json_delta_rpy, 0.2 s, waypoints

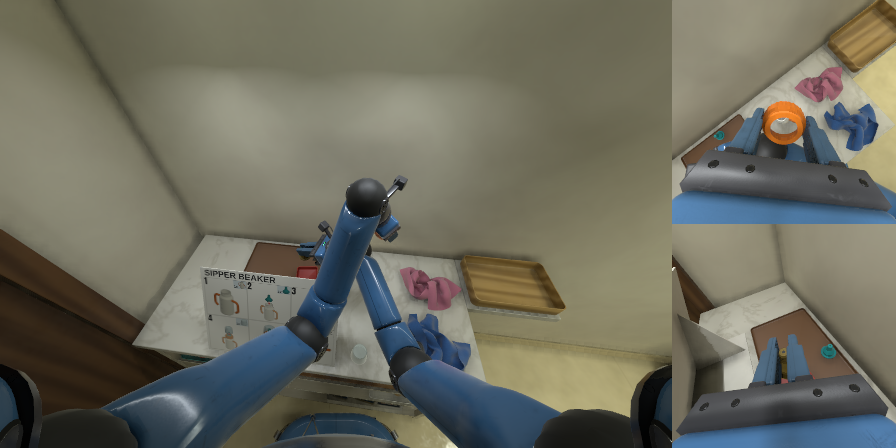R 615 116 206, 36 82 -45, 91 -41 0, 14. L 543 -129 391, 44 -33 -84, -79 -58 -18, 55. Base. Camera 112 1 858, 69 0 -72, 0 -100 0

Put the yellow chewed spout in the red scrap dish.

{"right": {"position": {"x": -0.5, "y": 6.8, "z": 1.5}, "rotation": {"roll": 0.5, "pitch": -0.5, "yaw": 1.5}, "grip": 0.01}, "left": {"position": {"x": -0.7, "y": -0.5, "z": 0.2}, "rotation": {"roll": 0.1, "pitch": 0.0, "yaw": 0.0}, "grip": 0.48}, "base": {"forward": -0.1, "left": -0.1, "turn_left": 0.0}}
